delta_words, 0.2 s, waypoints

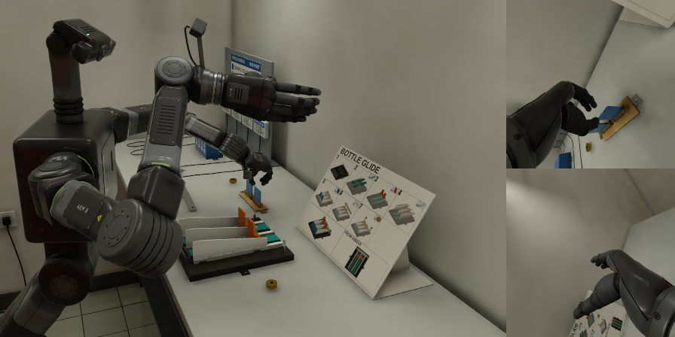R 76 175 912, 75 11 65, 64 8 -76, 96, tips 15 -12 123, 21 106 124, 4 106 125, -13 107 122, -28 104 102. L 27 627 1554, -10 86 50, -94 9 -33, 18, tips 15 -30 124, 24 -63 125, 7 -64 125, -10 -40 66, -21 -39 60. Base. Camera 721, 1 35 94, 100 -2 0

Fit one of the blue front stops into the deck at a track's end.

R right 0 L right 1 down 1 open 1t500500500i500499500m500500500r500500499l500500499
